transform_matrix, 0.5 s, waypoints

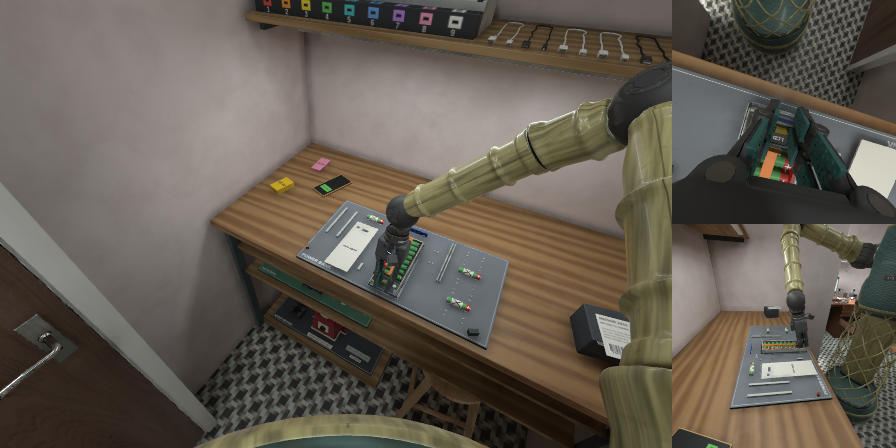R 668 -185 47, -22 15 -96, 56 83 0, 21. Base. Camera 133 -7 797, 72 -5 -69, -7 -100 0
matrix: -0.802 0.555 -0.219 0.668 0.535 0.832 0.149 -0.185 0.265 0.002 -0.964 0.047; gripper: 0.021
base: 0.000 0.000 0.000

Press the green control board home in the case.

matrix: -0.803 0.555 -0.219 0.667 0.535 0.832 0.147 -0.184 0.263 0.001 -0.965 0.033
